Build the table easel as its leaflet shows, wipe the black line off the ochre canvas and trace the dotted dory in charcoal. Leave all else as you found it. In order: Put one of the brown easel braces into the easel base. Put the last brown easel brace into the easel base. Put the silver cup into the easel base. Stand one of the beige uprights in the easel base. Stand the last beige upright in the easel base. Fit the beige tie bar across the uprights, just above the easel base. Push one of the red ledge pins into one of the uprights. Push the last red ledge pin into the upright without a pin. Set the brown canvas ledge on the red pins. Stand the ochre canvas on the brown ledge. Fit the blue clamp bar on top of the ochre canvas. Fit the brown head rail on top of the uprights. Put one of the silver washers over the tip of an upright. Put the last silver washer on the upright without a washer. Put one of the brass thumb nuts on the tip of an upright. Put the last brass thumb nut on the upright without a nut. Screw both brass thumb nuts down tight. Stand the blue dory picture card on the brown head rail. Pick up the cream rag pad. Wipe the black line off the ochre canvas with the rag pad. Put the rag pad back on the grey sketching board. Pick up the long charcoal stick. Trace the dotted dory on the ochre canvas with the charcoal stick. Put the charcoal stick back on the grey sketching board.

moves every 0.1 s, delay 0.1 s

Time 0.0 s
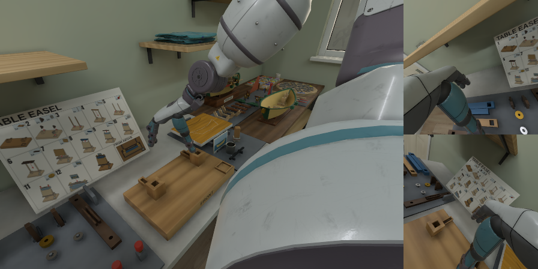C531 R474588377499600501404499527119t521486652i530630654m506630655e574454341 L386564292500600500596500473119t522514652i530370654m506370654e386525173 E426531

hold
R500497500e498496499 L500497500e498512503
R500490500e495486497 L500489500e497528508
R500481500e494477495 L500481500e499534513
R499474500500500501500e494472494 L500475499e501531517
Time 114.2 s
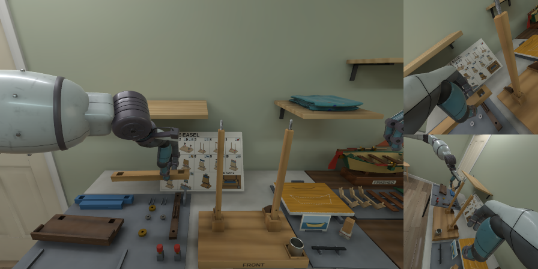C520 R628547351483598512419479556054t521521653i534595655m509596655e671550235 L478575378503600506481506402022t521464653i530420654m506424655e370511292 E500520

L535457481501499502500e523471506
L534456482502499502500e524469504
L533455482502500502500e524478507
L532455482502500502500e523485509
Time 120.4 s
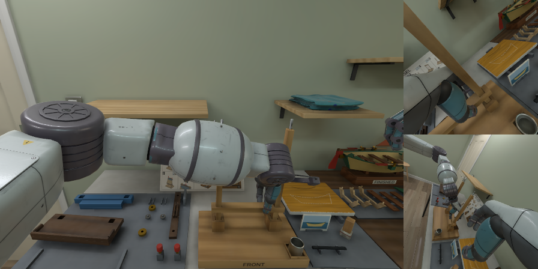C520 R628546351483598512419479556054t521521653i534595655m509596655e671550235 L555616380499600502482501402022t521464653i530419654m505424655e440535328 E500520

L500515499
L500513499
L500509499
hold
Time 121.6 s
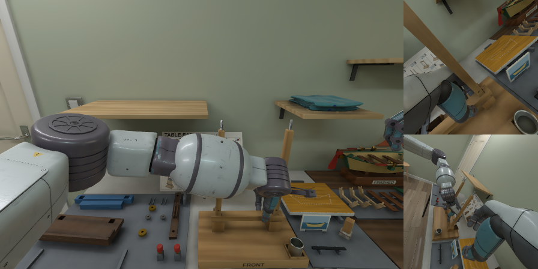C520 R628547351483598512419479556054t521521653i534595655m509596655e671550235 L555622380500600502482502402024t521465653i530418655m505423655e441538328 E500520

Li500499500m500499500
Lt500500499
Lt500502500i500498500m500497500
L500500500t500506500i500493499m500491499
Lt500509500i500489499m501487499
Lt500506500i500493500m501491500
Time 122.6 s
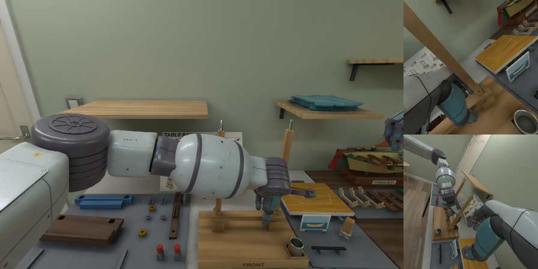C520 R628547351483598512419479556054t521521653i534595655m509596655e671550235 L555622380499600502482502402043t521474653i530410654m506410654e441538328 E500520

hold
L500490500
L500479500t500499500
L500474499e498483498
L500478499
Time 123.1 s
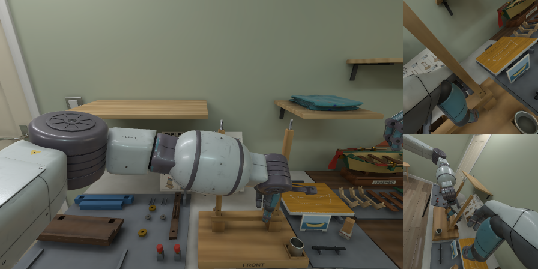C520 R628547351483598512419479556054t521521653i534595655m509596655e671550235 L555617380499600502482502402043t522474653i530411654m506411654e440534328 E500520

L501486499
hold
hold
hold
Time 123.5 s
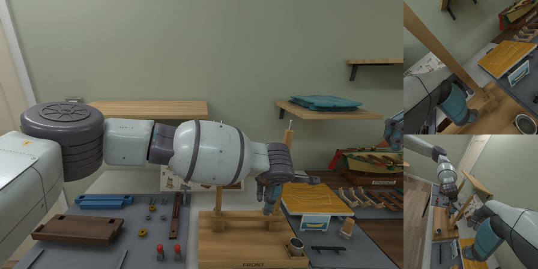C520 R628547351483598512419479556054t521521653i534595655m509596655e671550235 L555612380499600502482502402042t522473653i530411654m506411654e440532328 E500520

L500500500
Lt499504502i499494502m500505498
Lt499516503i497481503m501520484
Lt500529502i494470501m502532462
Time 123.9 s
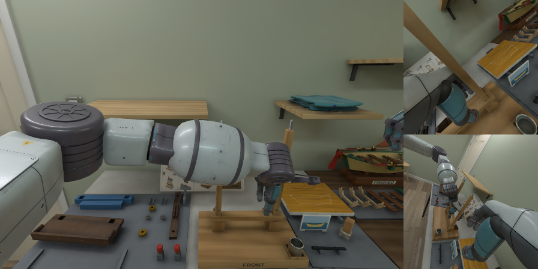C520 R628547351483598512419479556054t521521653i534595655m509596655e671550235 L555612380499600502482502402047t521478655i529404656m506418650e440532328 E500520

Lt501531499i493471498m502529451
Lt501526496i495478495m502514461
Lm501501477
Lt500507498m500501489
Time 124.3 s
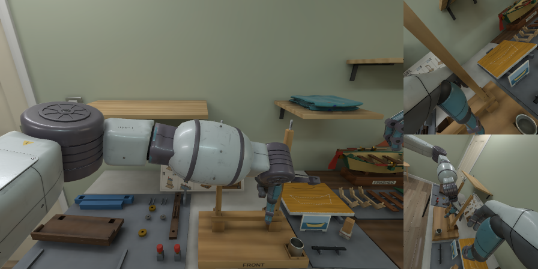C520 R628547351483598512419479556054t521521653i534595655m509596655e671550235 L555612380499600502482502402081t522511653i522375654m508445599e440532328 E500520

Lm500501494
Lt500496501i499500500
R493498503t500497500i500503500m500503500 L493501496500503500500t500492501i499504500m500500498
R483494508500501500500t500493500i500507500m500506500 L482501489500508500500t500489501i500508500
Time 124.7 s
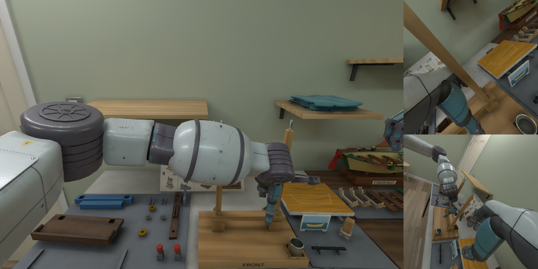C520 R627547351483598512420479556055t521521653i534596655m509596655e670550236 L554612379499600502481502402079t522510653i521376654m508446593e438532328 E500520

R469489514500502500500t500490500i500510500m500510500 L469502482500513499500t500489500i500510500e455497494
R458485518500503500500t500488500i500511500m500511500e492503530 L461503477499517499500t500489500i500510500e445497491
R453482521500503500500t500488500i500511500m500511500e489504537 L455503473498519499500t500489500i500510500e440499488
R453484522499503500500t500488500i500511500m500511500e487504541 L453506470498519499500t500489500i500511500e436504482
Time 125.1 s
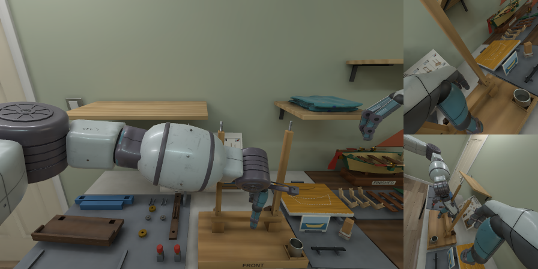C520 R612541358483598512422480559080t521508653i534608655m510608655e668552247 L540613370500600502460502408058t522496653i522389655m508446593e418532324 E500520

R455479522500503500500t500490500i500510500m500510500e485498540 L453503471498518499500t500489500i500511500e436499480
R455480521500503500500e483495541 L452505469498517500500t500489500i500511500e440500478
R455478522501503500500e482494539 L451504470498516500500t500489500i500511500e443499474
R455480522501503500500e480494539 L450506472498515500500t499490500i500511500e445498470
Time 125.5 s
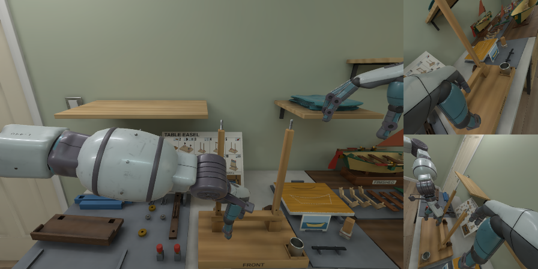C520 R594532367484598512424480562099t521498653i534618655m510618655e660550264 L521615358501600501439501421038t522483653i522403655m508446593e393532315 E500520

R454483523501503500500e479494537 L448507479498515501500t500491500i501511500
R453489525501504500500e478493536 L445509487499516501500t500491500i501511500
R454494526501504501500e479494532 L444510498499516501500t500491500i500505500
R455500525501504501500 L445511506500515501500t500497500i500504500
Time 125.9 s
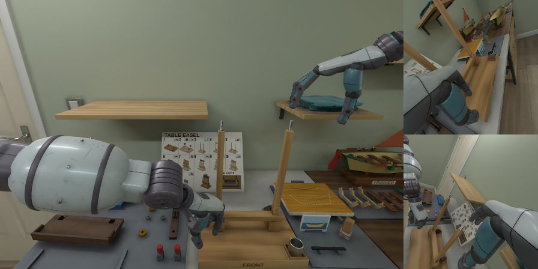C520 R574527378484598513428479566100t521498653i534618655m510618655e651547279 L499618352500600500423500437022t521472653i523415655m508446593e373531301 E500520

R461502521502503501500 L453508511500512500500t500493498i501509498m500500499
R470504517502503500500 L463508510500509500500t500501500i500501500m500500501
R482503510 L478504507500506501500t500497500i500500501m500500501
R493501504 Lt501493499i501507499m500500499
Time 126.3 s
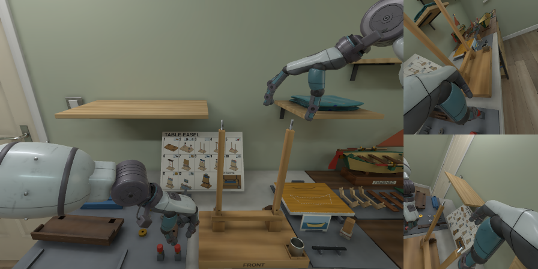C520 R561528385485598515430478568100t521498653i534618655m510618655e645547288 L484621355500600501415501448017t521469653i523417655m508446593e364534293 E500520

L499500500t502479495i503521494m500501496
Lt500500501i500498500m500499500
L500500500t499506502m500500501
hold
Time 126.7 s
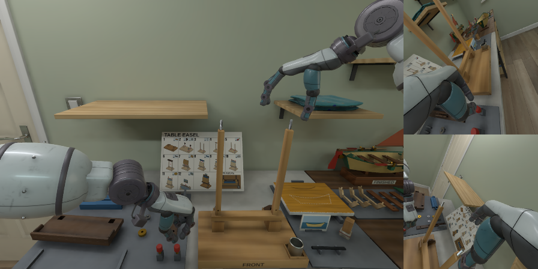C520 R561528385484598516430478568100t521498653i534618655m510618655e645547288 L483621355500600501414500449008t522462653i524422654m508445592e363534293 E500520

Li499495501m500500501
hold
hold
hold
L500501500
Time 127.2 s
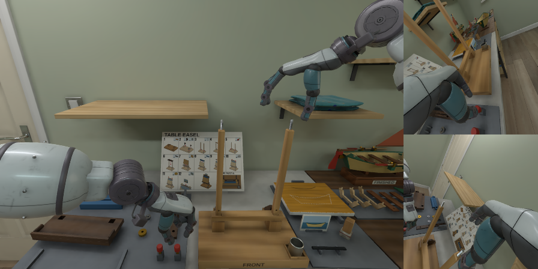C520 R561528385484598516430478568100t521498653i534618655m510618655e645547288 L483621355499600500414500448016t521467653i523417655m508446593e363533293 E500520

L498509498499501499500
L497517497498501499500e500507501
L497520498e501507502
L499518499e501506502
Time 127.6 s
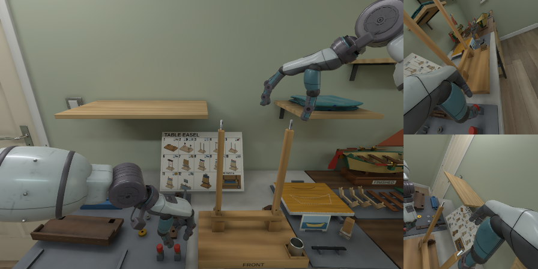C520 R561528385484598516430478568100t521498653i534618655m510618655e645547288 L482625355500600499414500449016t521467653i523417655m508446593e363536293 E500520

L500517499
L501514500
R500502500 L500510499
hold
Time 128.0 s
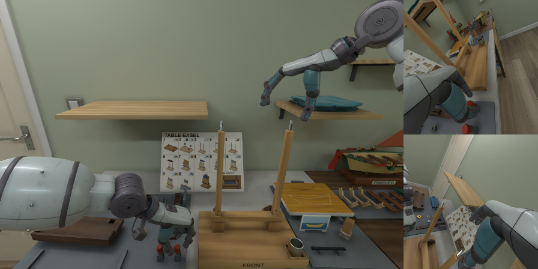C520 R561529385484598516430478568100t521498653i534618655m510618655e645547288 L482632354500600499414500449016t521467653i523417655m508446593e364539294 E500520

hold
Lt500496500i500502500
Lt500493500i500505500
Li500505500
Lt500494500i501506500
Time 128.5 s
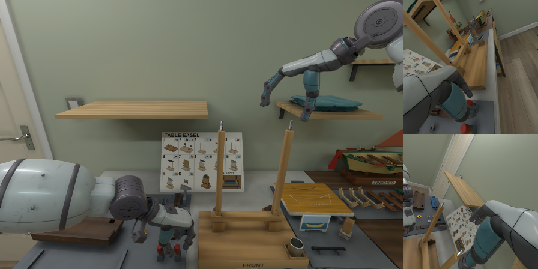C520 R561529385484598516430478568100t521498653i534618655m510618655e645547288 L482633354500600499414500449010t521463654i523419655m508446593e364539294 E500520

Lt500495500i501506500
Lt500495500i501506500
Lt500495500i501506500
Lt500498499i500501499
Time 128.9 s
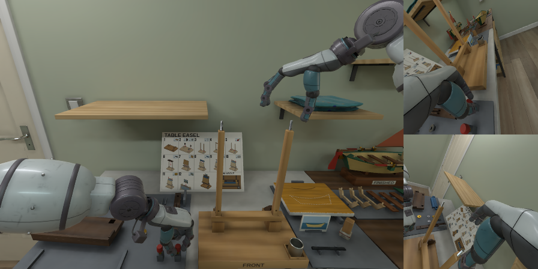C520 R561529385484598516430478568100t521498653i534618655m510618655e645547288 L482632354500600499414500449002t521458654i524426655m508446593e364539294 E500520

Lt501492497i501507497m500500498
Lt501485495i502514495m500501496
Lt502481494i503518494
Lm500500496
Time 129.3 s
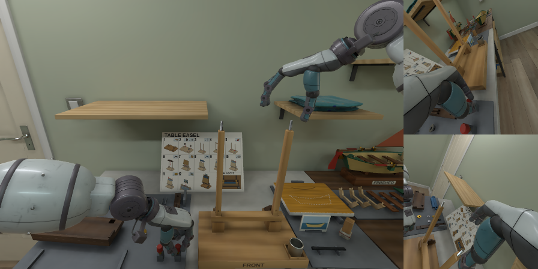C520 R561529385484598516430478568100t521498653i534618655m510618655e645547288 L482633354500600499414500449000t522456653i524428654m508446590e364539294 E500520

Lm500500496
Lm500500496
Lt502482493m500500496
R500502500 L500498501m500500496
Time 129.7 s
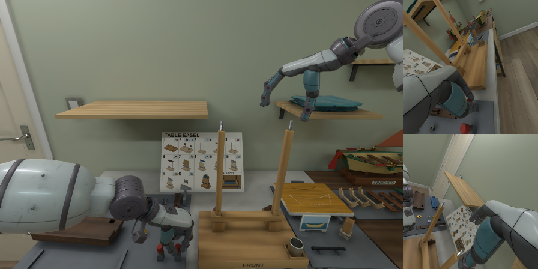C520 R561529385484598516430478568100t521498653i534618655m510618655e645547288 L482633354500600499414500449000t522456653i525429654m509446586e364539294 E500520

R500512499 L500489501
R500524499 L502478501501500500500t502482494m500500496
R501536499 L508473501504501501500t500487496e501485499
R500542499e511518486 L517478499508503502500m500499497e507485505
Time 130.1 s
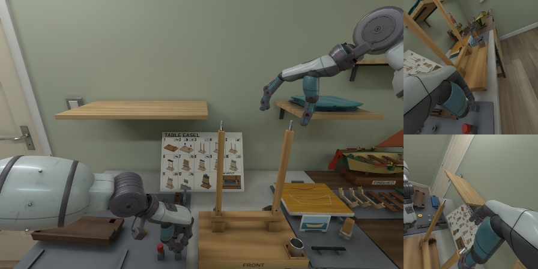C520 R561535385484598516430478568100t521498653i534618655m510618655e647552285 L483627355500600500414500449000t523450651i526435653m509446581e364536293 E500520

R501545499500500501500e511518485 L527486497513504504500t499506502i499494502m500500512e514490512
R501543499e510517485 L533493497516504505500t499502502i499497502m500500513e518499517
R500541500e507516488 L536498496518505505500t499500502i499498502e521507521
R500536501e503510494 L536499497519505505500i500501501e522513520
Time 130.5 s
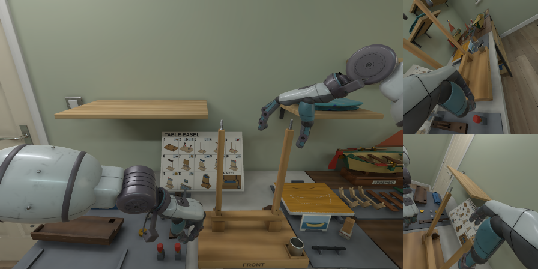C520 R561553384484597516431477568100t521498653i534618655m510618655e651558279 L493621354495598519411504454000t522452653i525431654m509446591e370534300 E500520

R499526500e504510493 L536498497519505505500t500496500i500504500e524516521
R500516500 L532499497517504504500t501495499i501504499e522517519
L519499498510503502500t501488496i502512496m500500497e514509511
R500501500 Lt501486495i502513495m500501496
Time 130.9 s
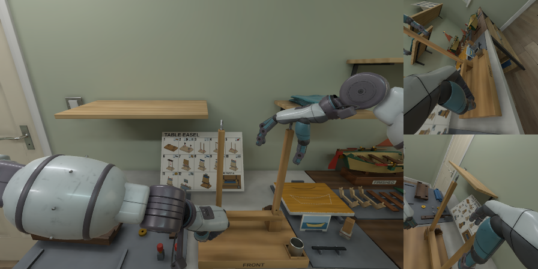C520 R561563384484597516431477568100t521498653i534618655m510618655e652561277 L507620354491590542408509462000t521450654i525433655m509446593e379539307 E500520

Lt500494498i500505498
Lt500497499i500503499m500500496
R500500501 L494500501497499499500t500500499i500501500m500500498
L485500503492498498500t500508500i499494501m500500501
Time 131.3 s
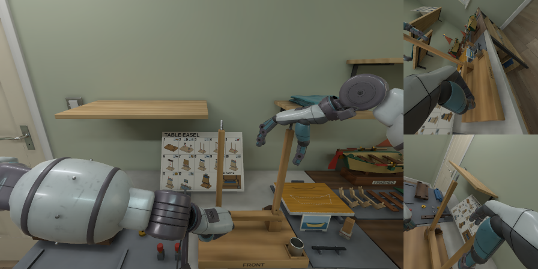C520 R561562384484597516430477568100t521498653i534618655m510618655e652561278 L507620354491590543408509462000t521449653i525433655m509446588e378539306 E500520

L474500505487496497500t500516500i498486500m500500505
L466500505484495496500t500518500i498482500m500499505
Re500499500 L463499506482495495500i499488499e479480479
L463499506481495495500t500506500e481481480
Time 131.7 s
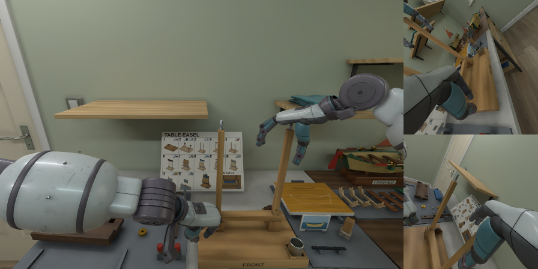C520 R561562385484597516430477568100t521498653i534618655m510618655e652561278 L496621355494597525410506456012t521464653i523418655m509446592e370533299 E500520

L466499506483495495500i500499500m500500501e483487482
L471501505485496496500e486495486
L480501503489497497500
R500500500 L491499502
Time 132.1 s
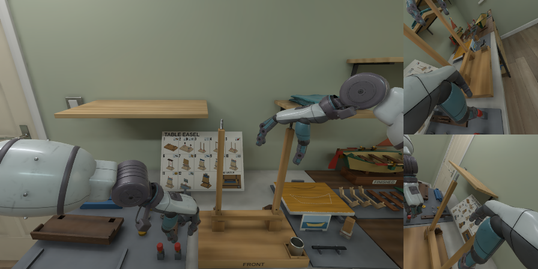C520 R561562384484597516430477568100t521498653i534618655m510618655e652560278 L483620356500600503413501450017t521468653i523416655m509445593e364530293 E500520

hold
hold
hold
hold
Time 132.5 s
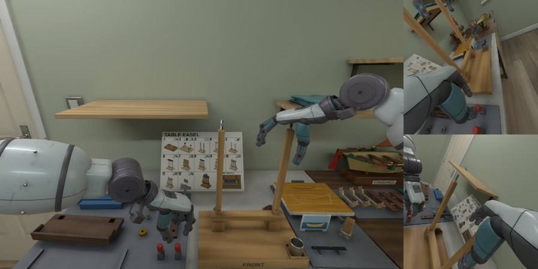C520 R561562384484597516430477568100t521498653i534618655m510618655e652561278 L482620356500600500414500449017t521468653i523416655m509445593e364531293 E500520

hold
hold
L497510500
L495519500499500500500
L495523500
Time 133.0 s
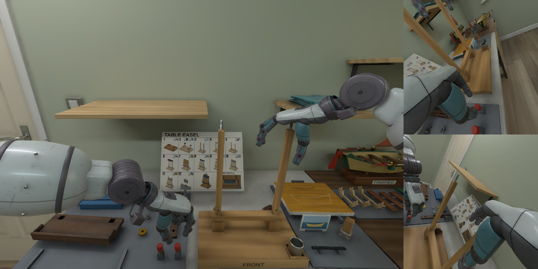C520 R561562384484597516430477568100t521498653i534618655m510618655e652561278 L481624356500600499414500449017t521468653i523416655m509445593e363533293 E500520

L497519500e502507503
L499517500e503503504
L500514500e503504503
L500510499e500505501
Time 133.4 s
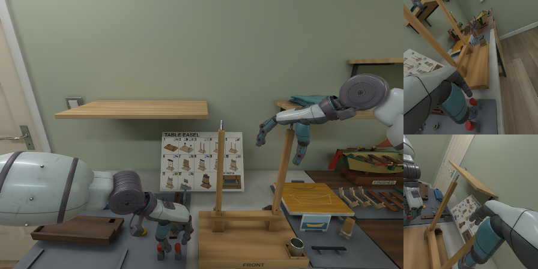C520 R561562384484597516430477568100t521498653i534618655m510618655e652561277 L480631356500600499414500449017t521468653i523416655m509445593e364535294 E500520

hold
L500500500
Lt500498500i500502500
Lt500495500i500505500
hold
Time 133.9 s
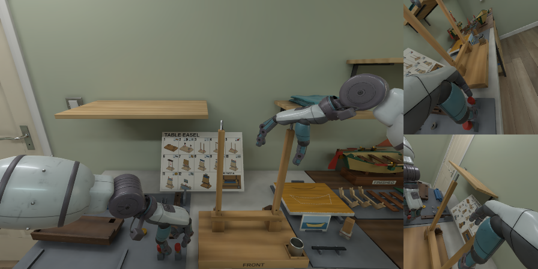C520 R561562384484597516430477568100t521498653i534618655m510618655e652561277 L481632356500600499414500449016t521467653i523416655m509445593e364536294 E500520

Lt500496500i500505500
Lt501496500i501505500
Lt500496500i501505500
Lt500496500i501505500
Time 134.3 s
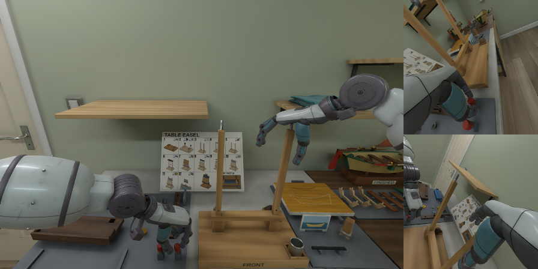C520 R561562384484597516430477568100t521498653i534618655m510618655e652561277 L481632356500600499414500449007t521462653i523422655m509445593e364536294 E500520

Lt500496500i500500499
Lt500500499i500503499
Lt500494498i501510497m500500498
Lt501487496i502517495m500501496
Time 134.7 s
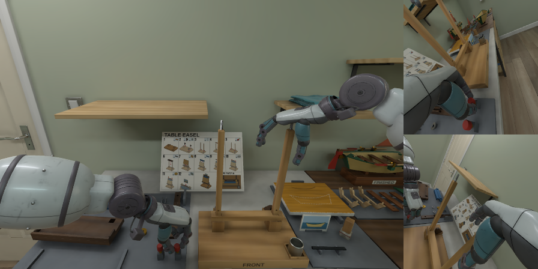C520 R561562384484597516430477568100t521498653i534618655m510618655e652561277 L481632356500600499414500449005t521460653i524423655m509445593e364536294 E500520

Lt502482494i504521493
Lt502483495m500500496
Li503519494m500500496
Lm500500496
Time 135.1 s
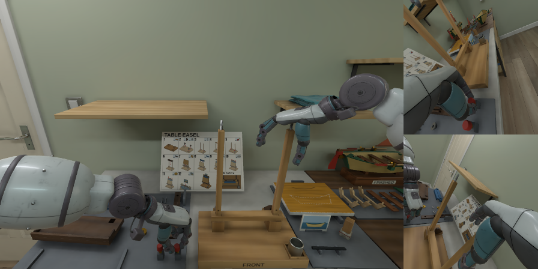C520 R561562384484597516430477568100t521498653i534618655m510618655e652561277 L481632356500600499414500449002t521458652i525425655m509446588e364536294 E500520

Lm500500496
Lm500500496
L499498500
R500501498 L500489500m500500496
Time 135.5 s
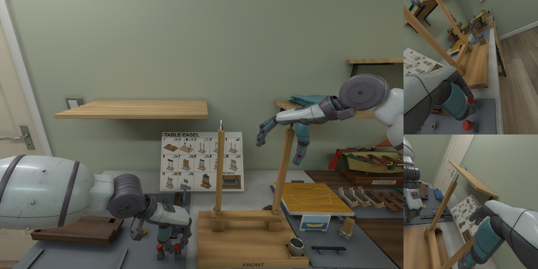C520 R561562384484597516430477568100t521498653i534618655m510618655e652561277 L481632356500600499414500449003t521458653i524425655m509446583e364536294 E500520

R500501497 L501479500501500501500
R500503497 L508474499504501502500
R500505498 L517476498508502502500m500499498e507484504
R500507500 L527485498513504504500
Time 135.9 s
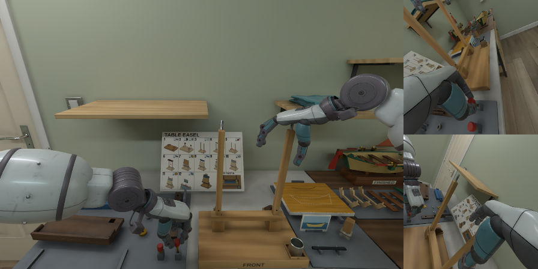C520 R561563384484597516430478568100t521498653i534618655m510618655e653561277 L483624356499600503414501450003t521458653i524426655m509446580e365532294 E500520

R500509500 L533494498516505505500
R500511500 L537500497518505505500
R500512500 L537499497519505505500e520513520
Re502508497 L537498497519505505500e523515521
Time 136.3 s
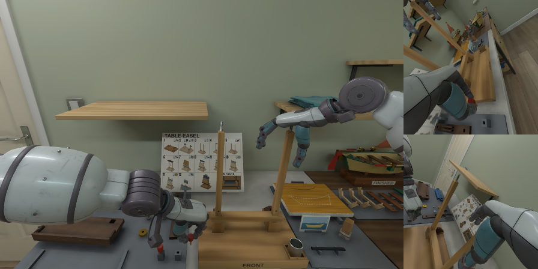C520 R561564384484598515430478568100t521498653i534618655m510618655e652562278 L496622356493596526410506456003t521458653i524426655m509445579e373534302 E500520

L537499497518505505500e524518521
L537498499519505505500e526518521
L536501498519505505500e531517522
R500512501 L536501498519505505500
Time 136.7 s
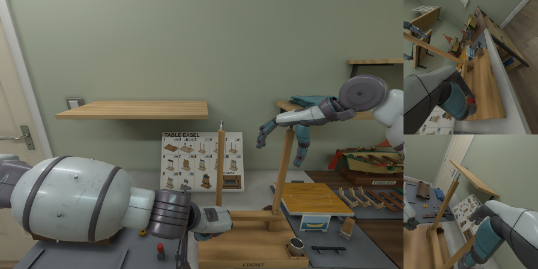C520 R561564384485598514430479568100t521498653i534618655m510618655e652561278 L510620357489586551407509464003t521458653i524426655m509445579e384541311 E500520

L536501498519505505500
L536499499519505505500e536514520
L536500498519506505500e539514518
L536501498519506505500e540513517
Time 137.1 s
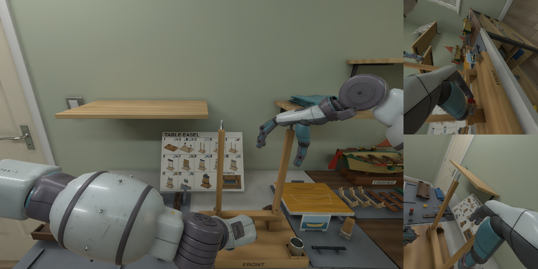C520 R561563384485598514430479568100t521498653i534618655m510618655e652561278 L525618356488568572404511474003t521458653i524426655m509445579e399546319 E500520

L535502499519505505500e541513516
L535503499518505506500
L535501499519505506500
L535501500519505505500e542512510
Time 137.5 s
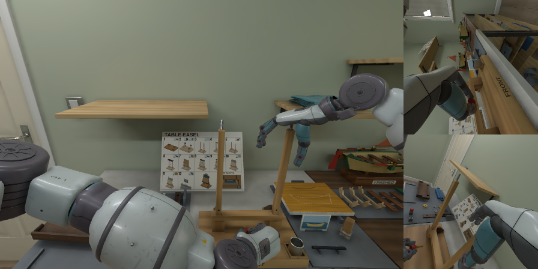C520 R561563384485598514430479568100t521498653i534618655m510618655e652561278 L539618356490546588402509484003t521458653i524426655m509445579e416551325 E500520

L535502499518505505500e541509509
L535502500518505505500e539515506
L535503500518505505500e530532502
L533502502518505505500e521543498
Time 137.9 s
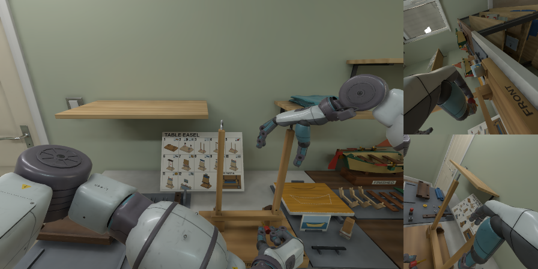C520 R561563384485598514430479568100t521498653i534618655m510618655e652561278 L554617357493521598400505492003t521458653i524426655m509445579e432559328 E500520

L530502504517505505500e513544496
L520502511512504503500e504535495
L510502517506502502500e498517497
L502501515
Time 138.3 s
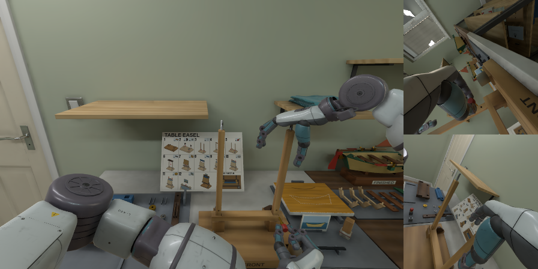C520 R561563384485598514430479568100t521498653i534618655m510618655e652561278 L564617359498501600400500498003t521458653i524426655m509445579e435573326 E500520

hold
L500501502
hold
hold
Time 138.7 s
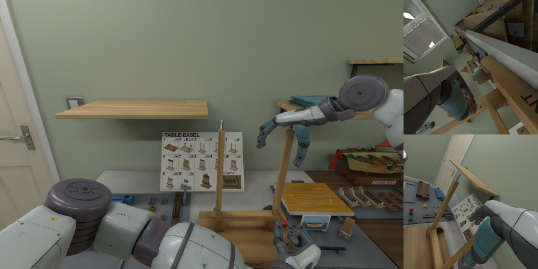C520 R561563384485598514430479568100t521498653i534618655m510618655e652561278 L565617362498500600400500498003t521458653i524426655m509445579e435573326 E500520

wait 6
L501502502
hold
hold
hold
